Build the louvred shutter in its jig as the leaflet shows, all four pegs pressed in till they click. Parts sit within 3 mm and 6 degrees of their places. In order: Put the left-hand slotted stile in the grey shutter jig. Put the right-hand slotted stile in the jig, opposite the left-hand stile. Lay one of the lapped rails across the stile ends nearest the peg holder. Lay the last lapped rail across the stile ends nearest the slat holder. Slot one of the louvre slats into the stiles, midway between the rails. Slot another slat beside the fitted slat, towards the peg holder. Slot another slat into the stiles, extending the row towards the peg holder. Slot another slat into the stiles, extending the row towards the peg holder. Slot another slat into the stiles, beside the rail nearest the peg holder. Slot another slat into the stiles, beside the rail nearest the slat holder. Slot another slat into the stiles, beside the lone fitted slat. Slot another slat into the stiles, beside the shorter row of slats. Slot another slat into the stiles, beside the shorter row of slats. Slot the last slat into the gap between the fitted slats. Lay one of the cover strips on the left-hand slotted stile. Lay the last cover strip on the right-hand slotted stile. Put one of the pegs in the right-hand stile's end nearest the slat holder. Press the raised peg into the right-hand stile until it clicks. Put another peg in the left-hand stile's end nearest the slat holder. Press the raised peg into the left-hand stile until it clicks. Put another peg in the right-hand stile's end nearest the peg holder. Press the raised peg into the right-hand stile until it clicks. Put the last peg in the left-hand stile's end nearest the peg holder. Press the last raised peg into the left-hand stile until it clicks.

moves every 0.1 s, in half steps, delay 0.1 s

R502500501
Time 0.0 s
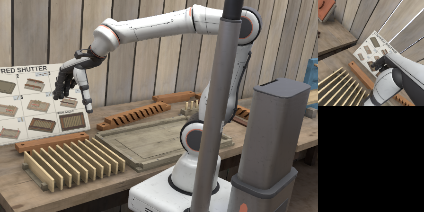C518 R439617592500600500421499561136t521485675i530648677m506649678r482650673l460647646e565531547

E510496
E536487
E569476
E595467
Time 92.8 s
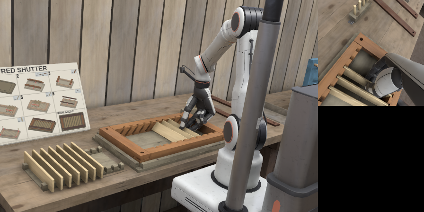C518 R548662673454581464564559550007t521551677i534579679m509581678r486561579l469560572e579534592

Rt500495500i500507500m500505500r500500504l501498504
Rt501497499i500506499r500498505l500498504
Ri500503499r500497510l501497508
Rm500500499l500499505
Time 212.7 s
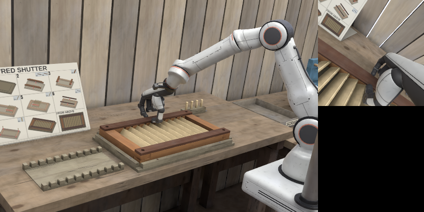C518 R509662680501600499436501577018t525540655i525595656m509564589r485561579l469559572e610543613

Rt500498500i500502500
Rt500498500i500502500
Rt500497500i500502500
Rt499494501i499505502m500499506r500498505l501498505
Ri499504501m500499508
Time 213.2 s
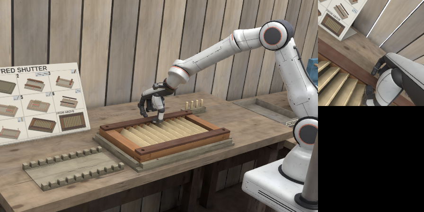C518 R509662680501600499436501577023t524536655i525598656m509564589r485561579l469559572e610543613

Ri499503501m500499508r500497509l501498508
Ri499501500m500500509r500499506l501499506
Rm500499508r500500505l500500504
Rr500500503l500500502
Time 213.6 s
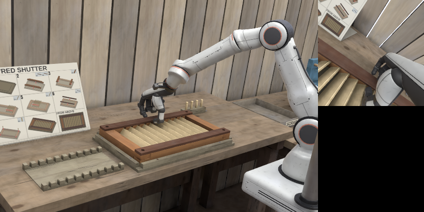C518 R509662680501600499436501577030t523531656i524602657m509562599r486558588l469556580e610543613

R501484498m500500503r500500503l501500502
R501458498l501500502
R503442500r500499502l501500502
R503442500l501499501
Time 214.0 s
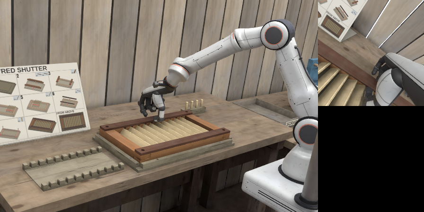C518 R508658679501600499436501577030t523531656i523602657m509562605r486558592l469556583e611542612

R503458500r500499501
R503480500
hold
hold
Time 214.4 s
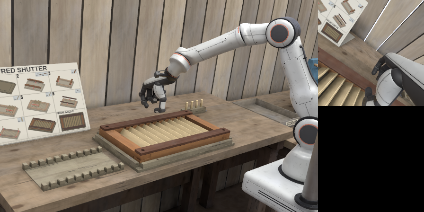C518 R509649679501600499436501577030t523531656i523602657m509562605r486557593l470555584e614540610

hold
Rt500497505i500505507m499500506
Rt500485516i501520518m498502529
Rt500469520i504535519m498531558
Rt503460513i509533511m500576562
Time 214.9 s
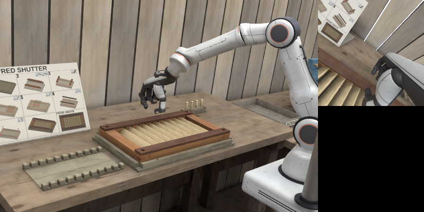C518 R509649680501600499436501577039t523526663i523610667m508561616r486557594l470555584e614540610

Rt500469504i504522502m502573539
Rt497485498i506506500m502544511
Rt496496499i504505499m501522500
hold
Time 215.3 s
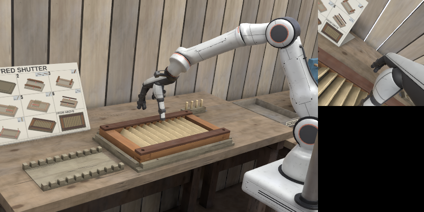C518 R509649680501600499436501577135t523485676i530646678m509637678r486557594l470555584e614540610

hold
hold
R512496513t500507501i500497501m500497500
R524492528500504500500t500511501i500492501m500491500
